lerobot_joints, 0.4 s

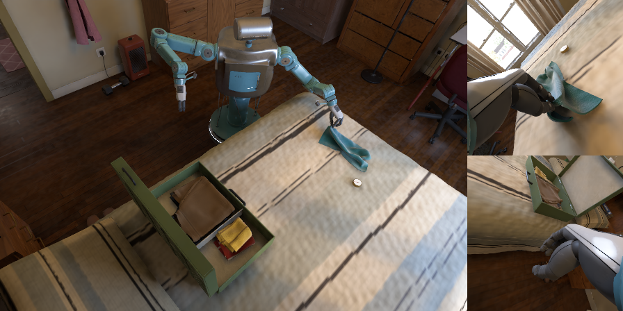R joints 42 104 -20 133 79 -58 45, 467 -376 192, -7 0 -100, 100 0 -7, 36, tips 15 21 124, 21 72 125, 4 72 125. L joints 15 46 29 117 24 -89 35, 494 560 113, 9 9 -99, -74 -66 -13, 0, tips 15 -38 125, 24 -50 126, 5 -52 125. Torso joints 112. Base. Camera 1766 -184 1409, -61 7 -79, 1 100 7
{"right_j1.pos": 41.8, "right_j2.pos": 104.2, "right_j3.pos": -20.1, "right_j4.pos": 133.0, "right_j5.pos": 78.8, "right_j6.pos": -58.0, "right_j7.pos": 45.0, "right_grip.pos": 37, "right_thumb_x.pos": 15.2, "right_thumb_y.pos": 21.3, "right_thumb_z.pos": 124.4, "right_index_x.pos": 21.4, "right_index_y.pos": 72.5, "right_index_z.pos": 125.5, "right_middle_x.pos": 4.3, "right_middle_y.pos": 72.0, "right_middle_z.pos": 125.3, "left_j1.pos": 14.9, "left_j2.pos": 46.1, "left_j3.pos": 29.0, "left_j4.pos": 116.8, "left_j5.pos": 24.5, "left_j6.pos": -89.0, "left_j7.pos": 34.7, "left_grip.pos": 0, "left_thumb_x.pos": 15.1, "left_thumb_y.pos": -37.8, "left_thumb_z.pos": 125.0, "left_index_x.pos": 24.0, "left_index_y.pos": -50.1, "left_index_z.pos": 125.7, "left_middle_x.pos": 4.7, "left_middle_y.pos": -52.2, "left_middle_z.pos": 124.6, "t1.pos": 112.1, "forward.pos": 0.0, "left.pos": 0.0, "turn_left.pos": 0.0}

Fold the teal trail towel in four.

{"right_j1.pos": 41.9, "right_j2.pos": 104.3, "right_j3.pos": -20.2, "right_j4.pos": 133.1, "right_j5.pos": 78.8, "right_j6.pos": -58.0, "right_j7.pos": 45.0, "right_grip.pos": 38, "right_thumb_x.pos": 15.2, "right_thumb_y.pos": 20.7, "right_thumb_z.pos": 124.4, "right_index_x.pos": 20.8, "right_index_y.pos": 73.3, "right_index_z.pos": 125.2, "right_middle_x.pos": 4.2, "right_middle_y.pos": 72.6, "right_middle_z.pos": 125.1, "left_j1.pos": 19.9, "left_j2.pos": 47.1, "left_j3.pos": 22.7, "left_j4.pos": 114.6, "left_j5.pos": 24.4, "left_j6.pos": -88.1, "left_j7.pos": 35.1, "left_grip.pos": 0, "left_thumb_x.pos": 17.5, "left_thumb_y.pos": -59.6, "left_thumb_z.pos": 116.5, "left_index_x.pos": 19.1, "left_index_y.pos": -35.4, "left_index_z.pos": 119.3, "left_middle_x.pos": 4.9, "left_middle_y.pos": -47.6, "left_middle_z.pos": 122.4, "t1.pos": 112.1, "forward.pos": 3.0, "left.pos": -8.3, "turn_left.pos": 2.7}
